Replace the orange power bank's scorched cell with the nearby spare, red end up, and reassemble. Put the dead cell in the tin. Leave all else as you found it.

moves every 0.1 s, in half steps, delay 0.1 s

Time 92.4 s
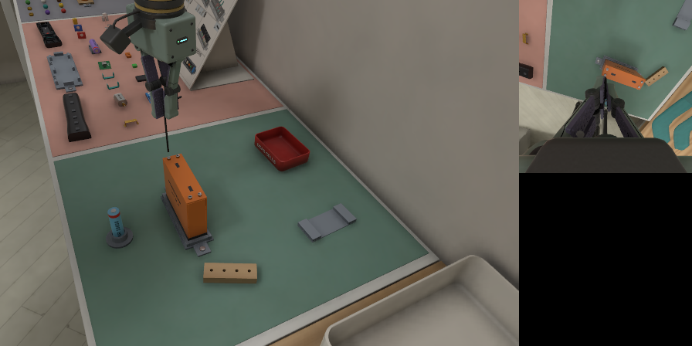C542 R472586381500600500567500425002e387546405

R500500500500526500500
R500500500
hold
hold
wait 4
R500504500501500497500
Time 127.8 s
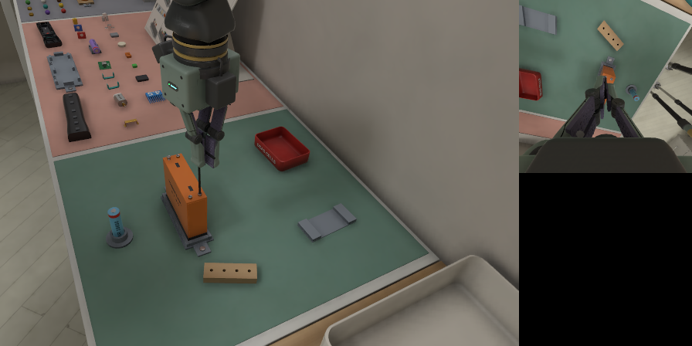C542 R487590359500600499430499429002e406536398

R497486499502568499500e511524508
R496486495504600500500e517534512
R496490495503612501500
R495490498500614500500
R494494501500614500500
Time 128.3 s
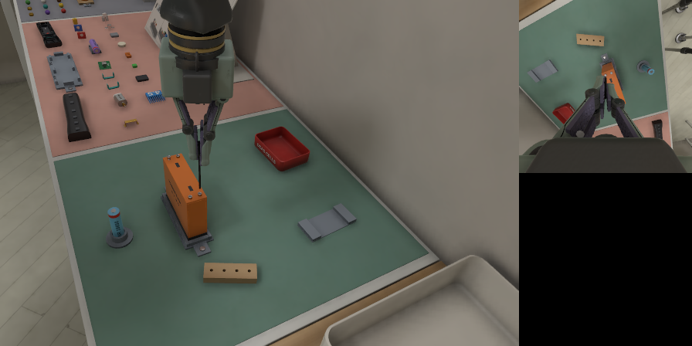C542 R486586358500600500400500500002e408542401

R495498503500616500500e500514504
R495500503500618500500e496506502
R495500504500616500500e492498502
R496500506500614500500e491492500
R498500505500616500500e494494501
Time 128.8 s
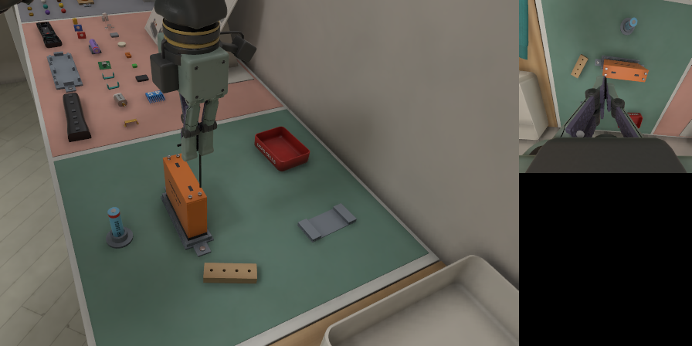C542 R485586359500600500453500588002e408546402

R500500504500618500500e496502502
R501500506500618500500e498502501
R503500505500616500500e498502501
R503500505500616500500e500500500
R504502505500618500500e500500500
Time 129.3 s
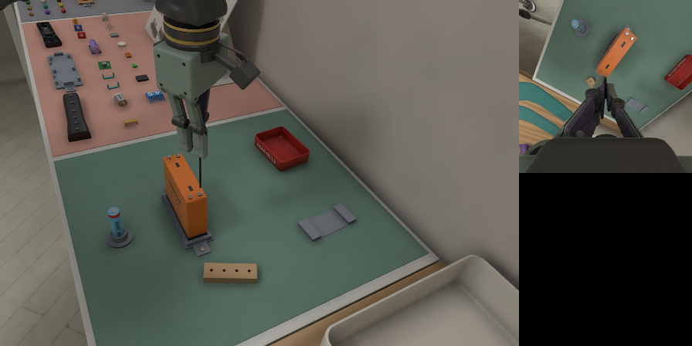C542 R485586360500600500556500583002e407546402

R506500504500616500500e502498499
R507500501500618500500e504502500
R507500501500616500500e504502500
R506500499500616500500e504498498
R506500499500618500500e504496498
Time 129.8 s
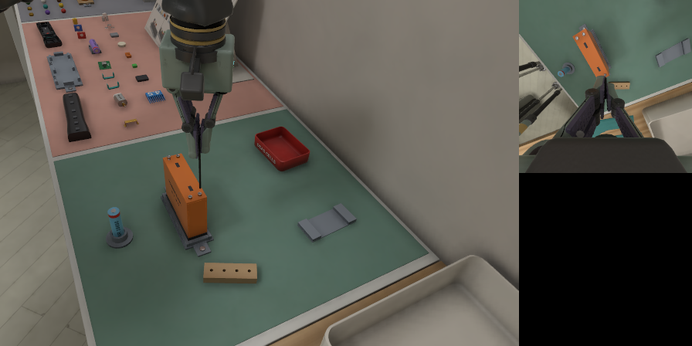C542 R486586361500600500599500490002e408546402

R505500497500616500500e507508501
R505500496500618500500e504498498
R504500494500616500500e506504499
R502498495500610500500e501492497
R501500497500568500500
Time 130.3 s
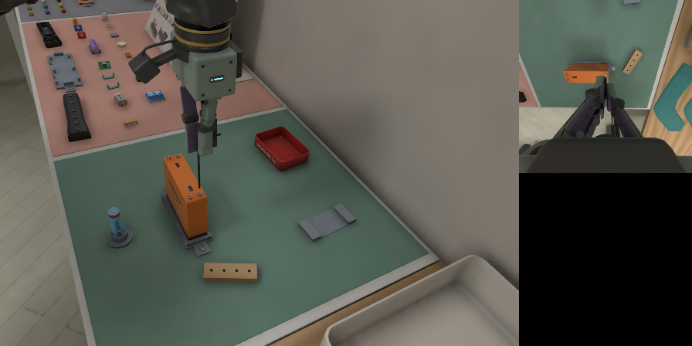C542 R487586360500600500538500407002e410546402

R500500500500524500500
hold
hold
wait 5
R503502501
R503506501499500503500
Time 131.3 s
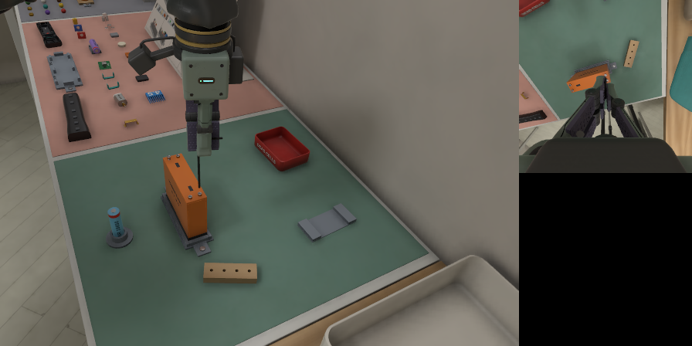C542 R487586360500600500519500402002e410546401

R502508499
R500506500
R501506502
R501506502499500503500
R503508501
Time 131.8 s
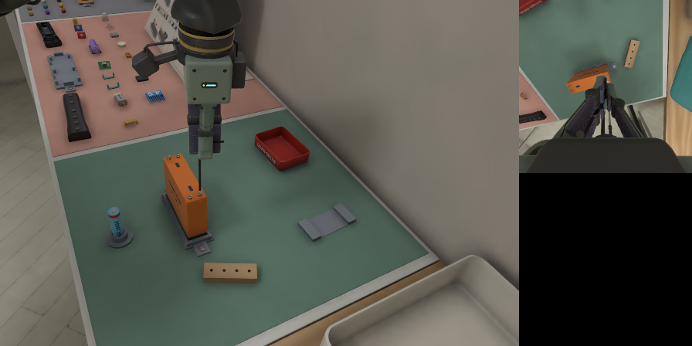C542 R488588360498600499519500402002e411546401

R502508499
R500508500
R500508500
hold
R500502500
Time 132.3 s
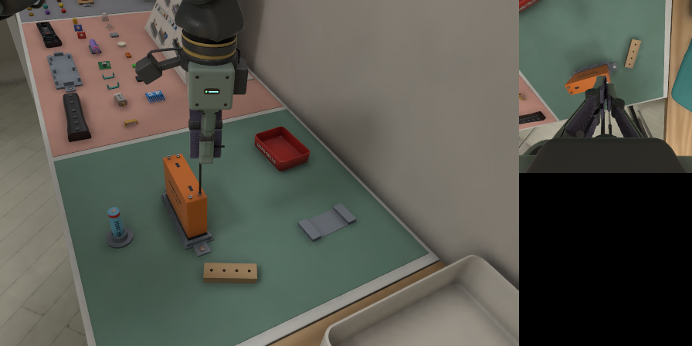C542 R488590360497600499519500402002e412547402

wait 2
R500502500500488500500e495490498
R499502503500470500500
R498502505500436500500
R497502508500404500500
R495502507500388500500
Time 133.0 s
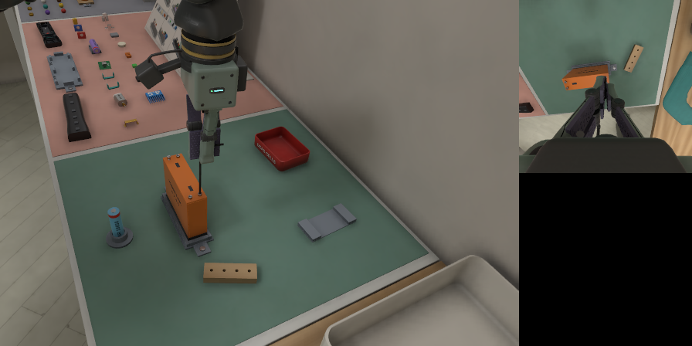C542 R488590361498600498542500409002e410545401

R494502505500384500500e477478498
R493502503500382500500e479488501
R492502502500380500500e485504505
R491502500500384500500e484498503
R492502497500384500500e488502503
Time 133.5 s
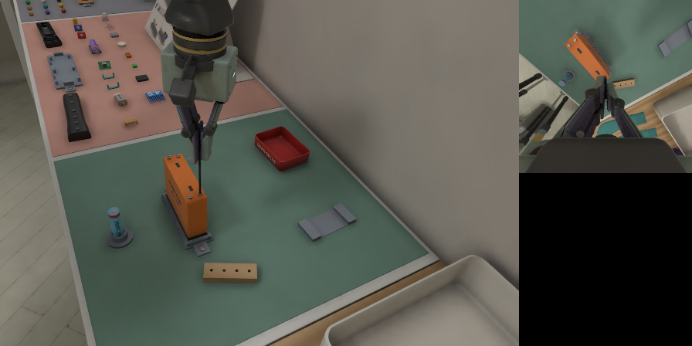C542 R486590362500600497600500494002e404540401

R491502495500384500500e489498501
R493502495500384500500e492500502
R495502494500386500500e497504504
R497502493500382500500e501504502
R498502492500384500500e504504500
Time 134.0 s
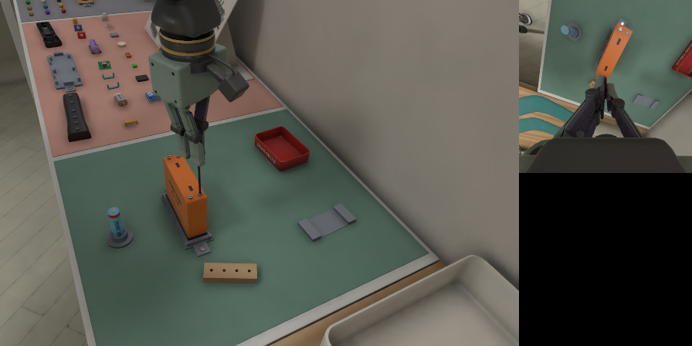C542 R484590361503600499552500586002e402540401

R500502491500382500500e506494495
R502502490500384500500e512500497
R505502491500382500500e514500498
R507502492500382500500e516500497
R508502494500384500500e514492493
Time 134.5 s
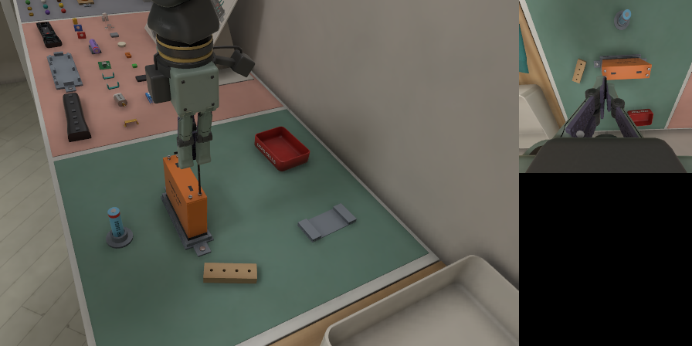C542 R484590358502600502448500586002e404539401

R509502496500382500500e515498495
R510502497500384500500e513498496
R509502500500384500500e514502498
R510502502500382500500e507488492
R509502505500382500500e500472487
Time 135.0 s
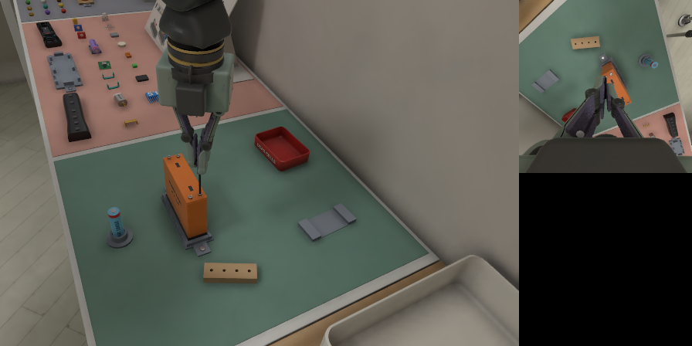C542 R486590357499600503400499495002e408538399

R507502505500390500500e504488494
R504502505502432499500e505508502
R501502502502476499500
R500502500500496500500
hold
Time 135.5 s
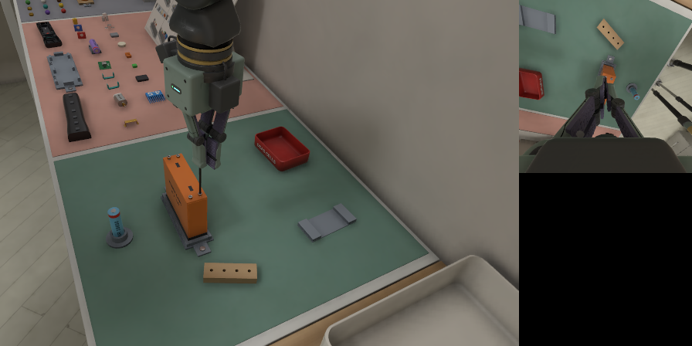C542 R488590358498600502430500429002e409537398

R500500500500502500500
R500496500500514500500
R497490499500532500500
R496486500499568498500
R492486502496600497500
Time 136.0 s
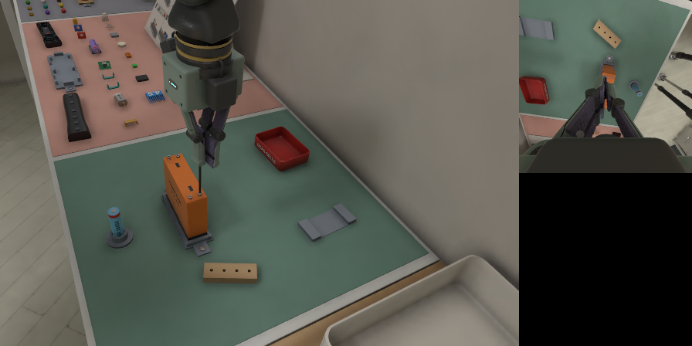C542 R487588358498600501419499441002e409537398

R492488502496614497500e504546518
R494490501500616500500e511546514
R496494500500616500500e504518505
R494498501500616500500e496504502
R493500503500614500500e491492500
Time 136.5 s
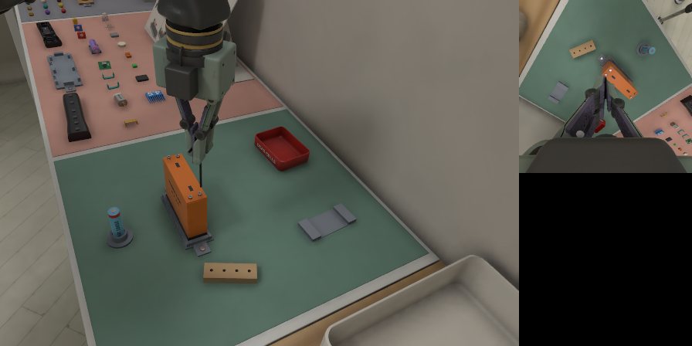C542 R485586358500600500409500542002e409546402

R495502504500614500500e495502503
R498500505500616500500e494498501
R498500505500616500500e499506503
R499500507500616500500e496496500
R501500506500618500500
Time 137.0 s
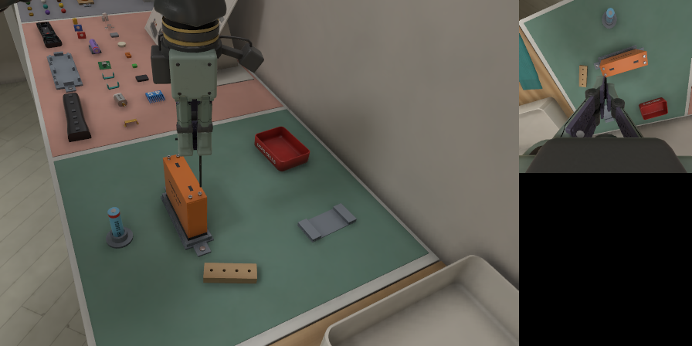C542 R484586359500600500494500600002e408546402

R503500505502616499500e497496499
R504500505500616500500
R504498505500616500500e499494498
R506502504500614500500e502500499
R506500504502618499500e501492497
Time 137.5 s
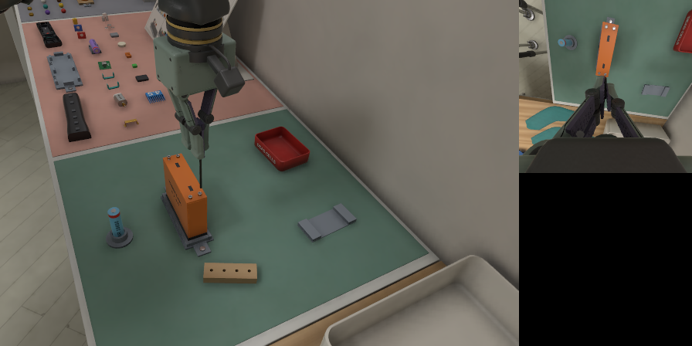C542 R485586361500600500585500552002e408547402

R504500500500618500500e504504500
R504500500500616500500e503492496
R506500499500618500500e506502499
R505498497500616500500e505496497
R505500496500616500500e508504498
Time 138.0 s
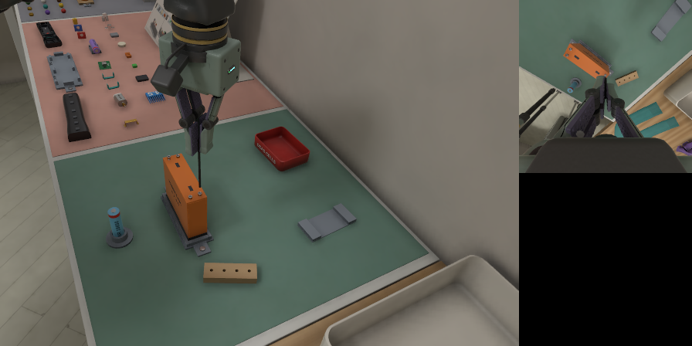C542 R487586361500600500586500448002e409546402

R505500496500616500500e505498497
R504500494500612500500e506502499
R502500495500570500500
R499500498500524500500
R498500501500504500500
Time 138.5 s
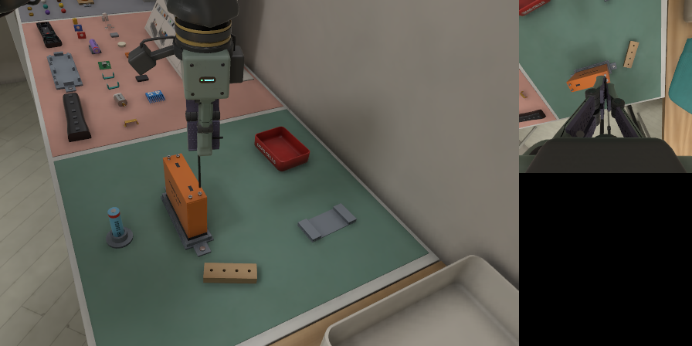C542 R488586360500600500519500402002e411547402

hold
hold
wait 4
R503504501
R503506501499500503500
R502508499
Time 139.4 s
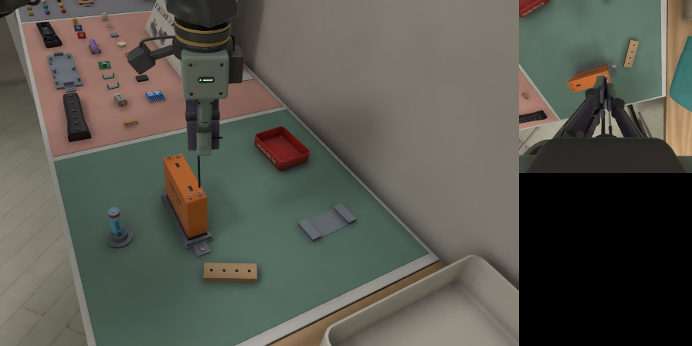C542 R488586360500600500519500402002e411547402

R500506500
R501506502
R503506501499500503500
R502508499
R500508500
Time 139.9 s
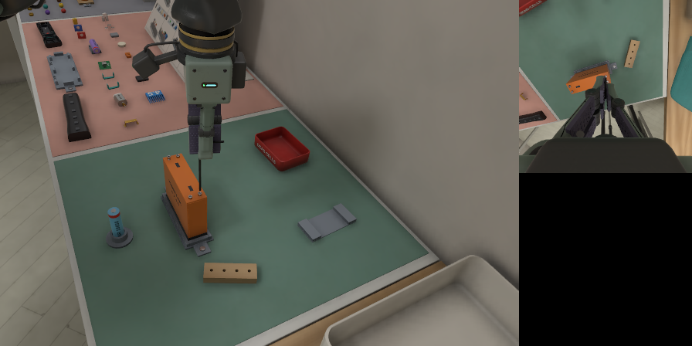C542 R488588360498600499519499402002e412548402

R500508500
R500508500
R500506500
hold
hold
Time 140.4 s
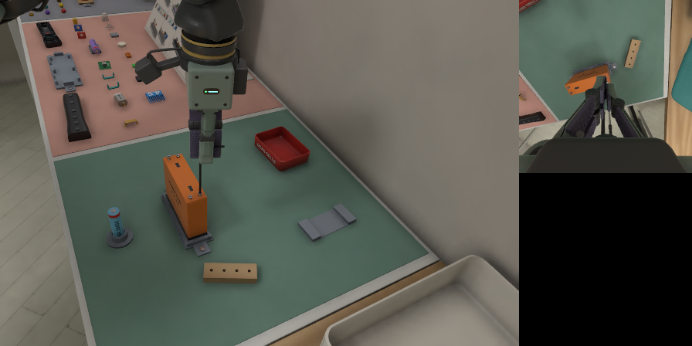C542 R488590360497600499518499402002e412549402

R500502500500488500500
R499502503500470500500
R498502505500436500500e483476497
R496502506500402500500
R495502507500388500500
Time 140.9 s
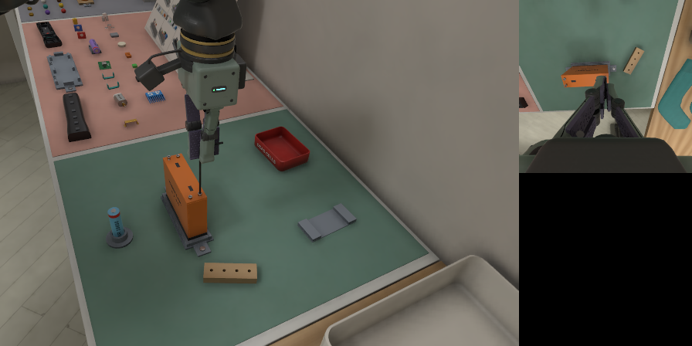C542 R488590361498600498550499413002e410546402

R494502505500382500500
R493502503500382500500e479482499
R492502502500384500500e483492502
R491502500500384500500e487502504
R492502497500384500500e488502503
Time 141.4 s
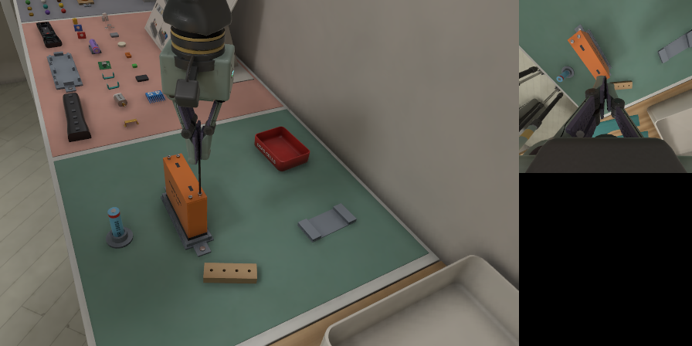C542 R486590362501600497600500504002e404540401

R494502496500384500500e491504504
R493502495500382500500e495508504
R495502494499382498500e494500501
R497502493499382498500e498502501
R498502492500384500500e504496498
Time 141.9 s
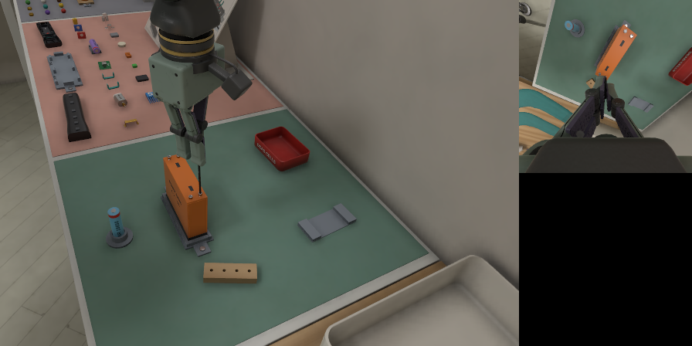C542 R484590361503600499543499590002e402540401

R500502491500384500500e510500497
R502502490500382500500e513502498
R505502491500382500500e514502498
R507502492500382500500e513496496
R508502494500384500500e513494494
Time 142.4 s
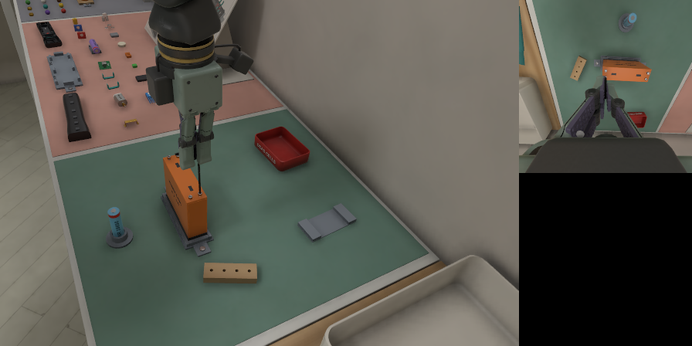C542 R484590358502600502440499580002e404540401

R509502496500382500500e513494494
R510502497500384500500e513498496
R509502500500382500500e512500497
R510502502500380500500e510502497
R509502505500384500500e504488494
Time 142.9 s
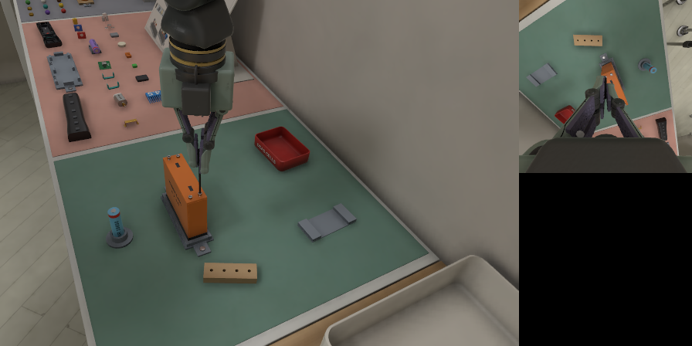C542 R486589357499600503401499485002e408538399

R507502505500390500500e497472488
R504502505500434500500
R501502502500476500500
hold
hold
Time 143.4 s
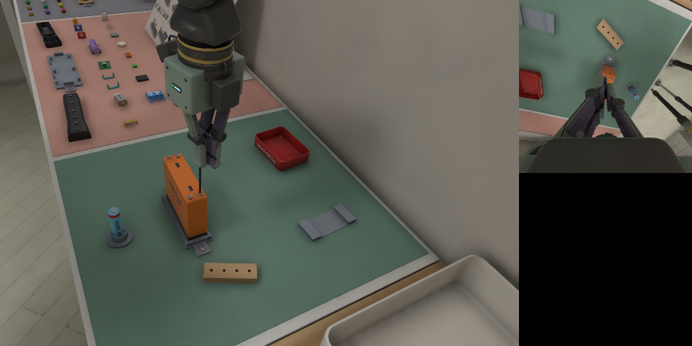C542 R488589358498600501430499429002e408534397

R500496500502514499500
R497488499500534500500
R496486500499568498500
R494486501496600497500
R491490500497612499500e502544519
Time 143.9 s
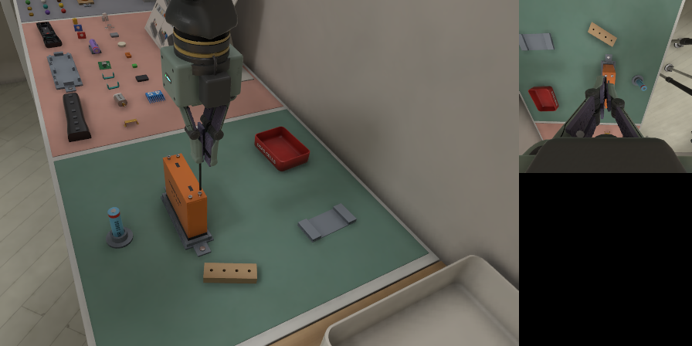C542 R487587358499600501409500459002e408536398

R494490501499614498500e510546515
R494494501500616500500e512542512
R495498503501616502500e503516505
R495500503500618500500e499508503
R495500504500616500500e492498502
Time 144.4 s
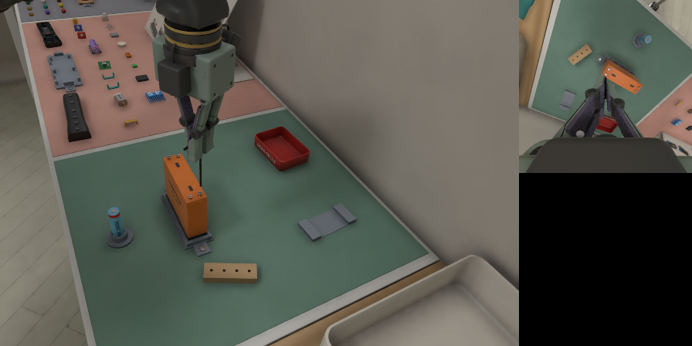C542 R485585358500600500420500561002e409546402

R496502506500616500500e494498501
R498500505500616500500e493492499
R500500504500618500500e498502501
R501500506500618500500e498500501
R503500505500618500500e501506502
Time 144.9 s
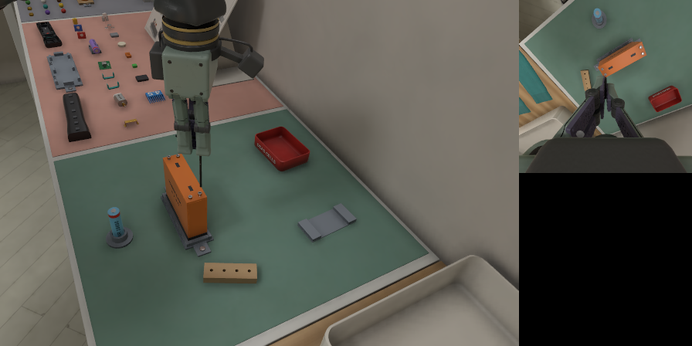C542 R484586360500600500517500599002e407546402

R503500505500614500500e500500500
R504500505500616500500e504504500
R506500504500616500500e502496499
R507500501500618500500e506502499
R505500502502618499500e501494497
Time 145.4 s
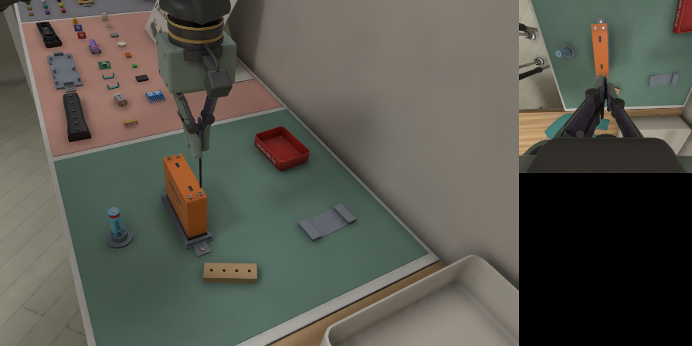C542 R486586361500600500595500532002e408546402

R506500499500618500500e506504499
R506500499500616500500e504496498
R505500497500616500500
R505500496500616500500e504498498
R505500496500618500500e505500497
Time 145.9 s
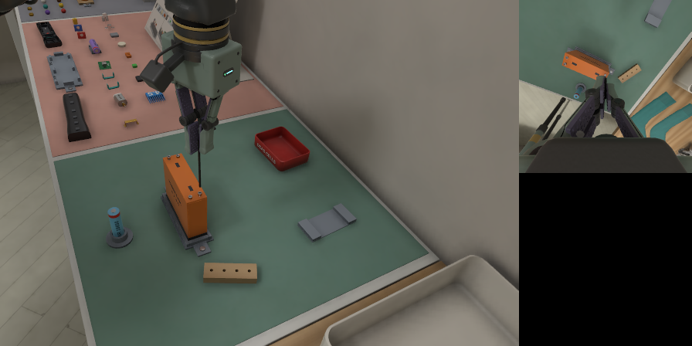C542 R487586361500600500573500431002e410547402

R502498495500608500500e500488496
R500500496500570500500e496484495
R500500500
R500500500500504500500
hold
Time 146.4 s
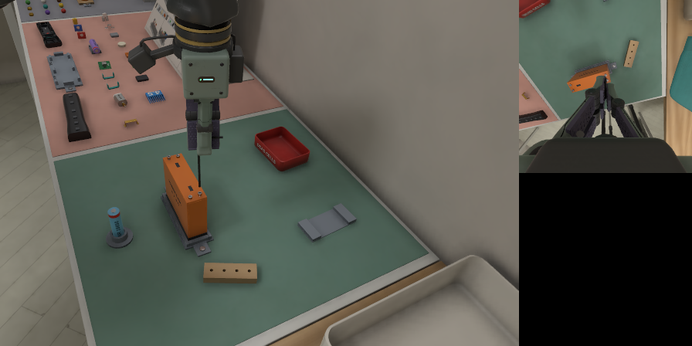C542 R488585360500600500518500402002e410544401

hold
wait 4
R501506502
R501512502498500501500
R501514502
R500514500
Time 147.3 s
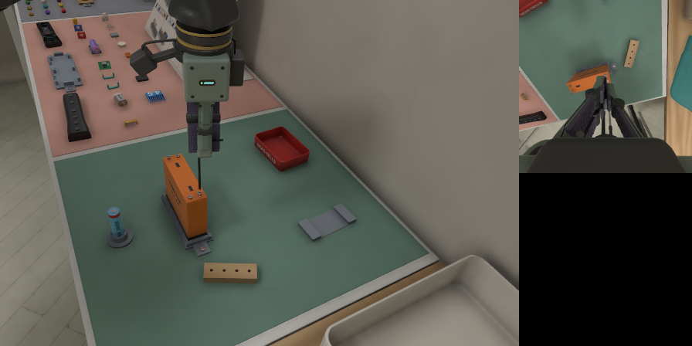C542 R488587360499600499518499402002e410545401

R500512500
R500510500
R500506500
hold
hold
R500502500500488500500
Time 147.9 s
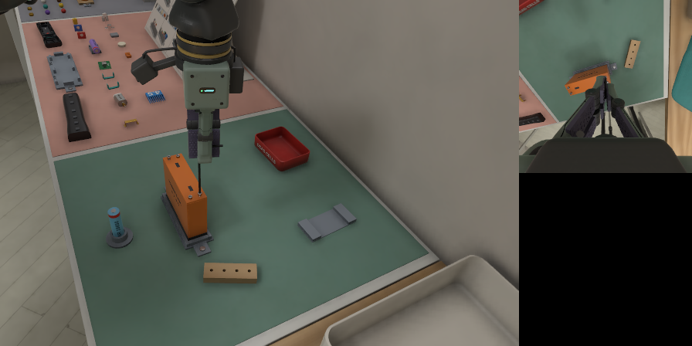C542 R488589360499600499518499402002e410546402

R501502502500472500500
R500502504500436500500
R498502505500402500500
R494502505500384500500
R494502505500382500500e481480498
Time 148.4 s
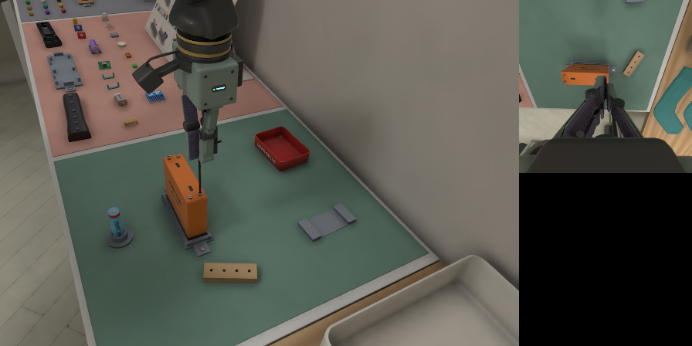C542 R487589361499600499558499419002e408543401

R493502503500384500500e487490500
R494502501500384500500e491504504
R493502499500384500500e489496501
R493502499500384500500e492500502
R494502496500384500500e496504502
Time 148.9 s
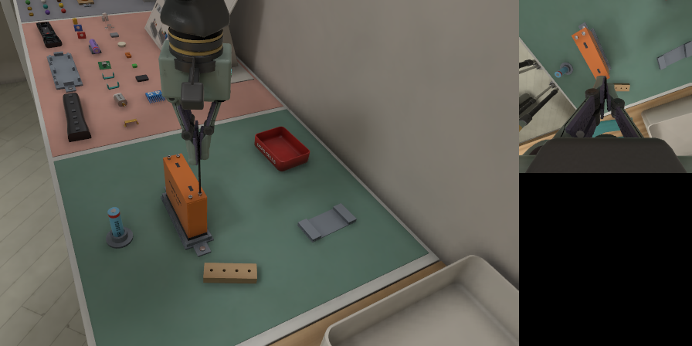C542 R485589361501600499599499515002e404539401

R496502495500384500500e498502501
R497502493500382500500e502506504
R497502493500384500500e500498500
R499502494500382500500e502500499
R501502493500382500500e503494496
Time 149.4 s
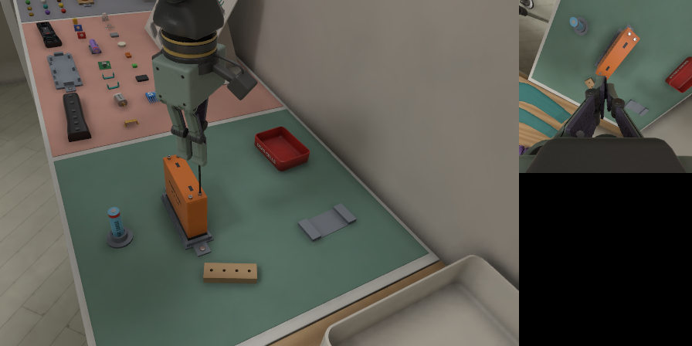C542 R484589360501600500534499594002e404539401

R503502492500382500500e509504500
R504502494500382500500e509504500
R505502496500384500500e509504500
R506502495500384500500e507496497
R507502497500384500500e508502498
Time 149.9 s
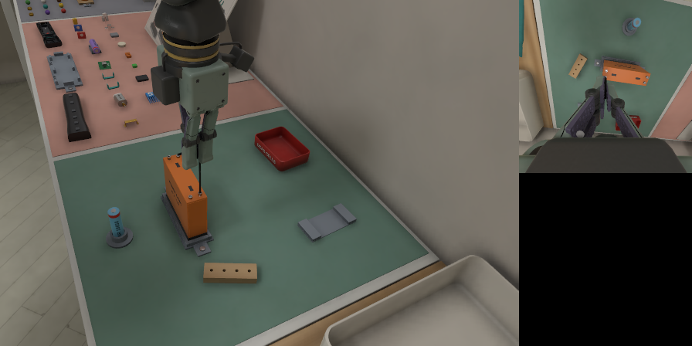C542 R485589358500600501432499573002e406539400

R508502498500384500500e507496497
R509502500500382500500e508500498
R507502501502384499500e501486493
R506502504502384499500e500492496
R505502506500390500500e499496498
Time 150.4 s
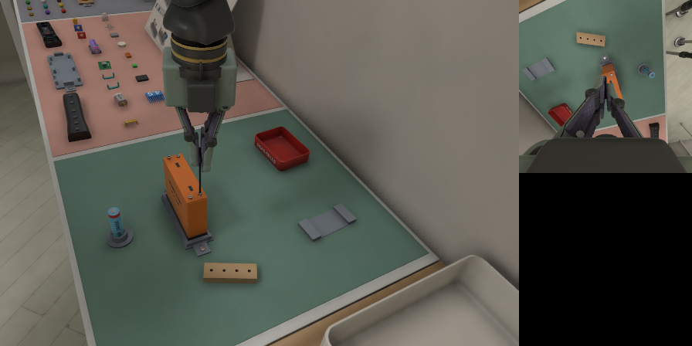C542 R486589358499600501403499474002e407537399

R504502505500430500500e500498500
R501502502500476500500
hold
hold
R500496500500514500500
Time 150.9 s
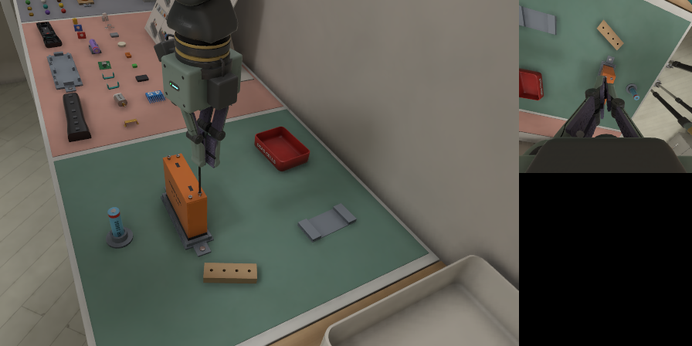C542 R487589358499600500430499429002e407537399

R499490498500534500500
R496486497502568499500
R495486498501598497500
R493488499499612498500
R492490502500614500500e511542513
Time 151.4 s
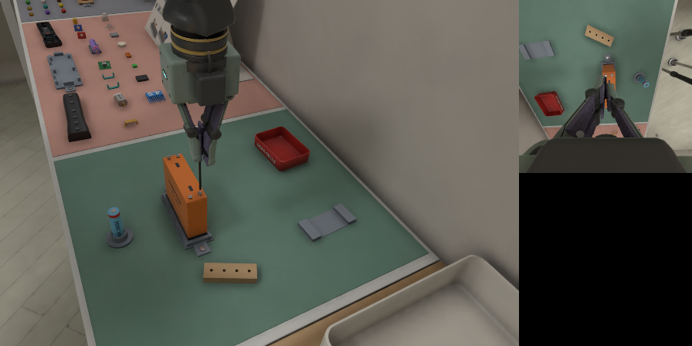C542 R487587358500600500405500469002e408540400

R494494501501614502500e505522506
R495498503501618502500e499508503
R495500504500616500500e492498502
R495500504500618500500e495508504
R498500505500614500500e495502503
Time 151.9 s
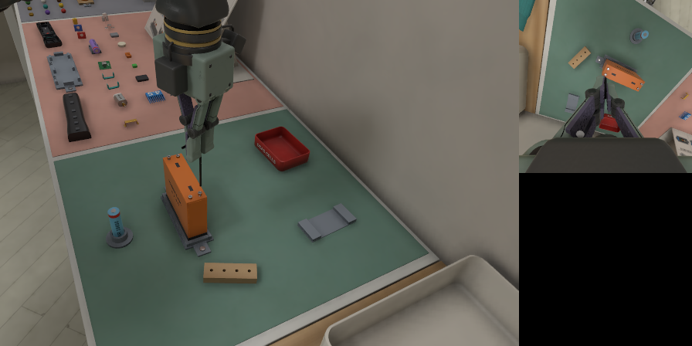C542 R485585359500600500428500569002e408545402

R498502505500616500500e496504502
R499500507500614500500e494496501
R501500506500616500500e499506503
R503500505500616500500e498500501
R504502505500620500500e501506502
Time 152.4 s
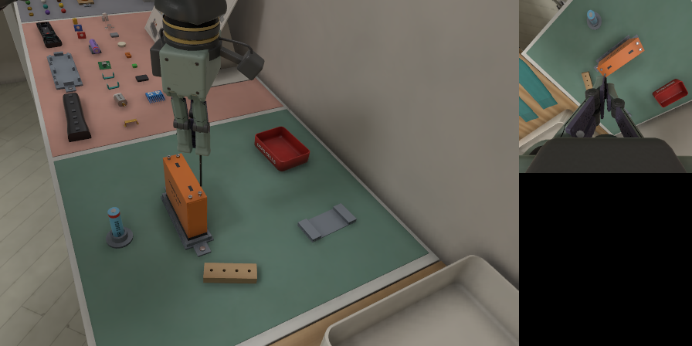C542 R484585360500600500526500597002e408546402

R504500505500616500500e499494498
R506500504500618500500e502500499
R505498502502616499500e502498499
R504500500500618500500e506502499
R506500499500618500500e501492497
